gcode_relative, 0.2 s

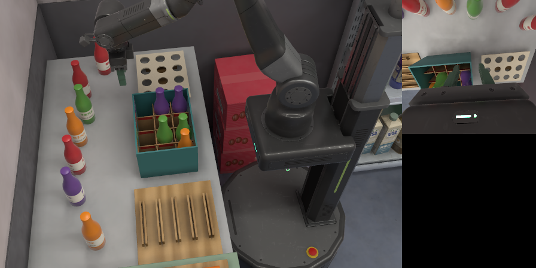R 562 -156 222, 0 0 -100, 0 -100 0, 46. Base. Camera 453 873 1238, -8 -60 -79, -99 14 0

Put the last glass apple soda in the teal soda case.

G91 G1 X44.5 Y-9.9 Z-3.0
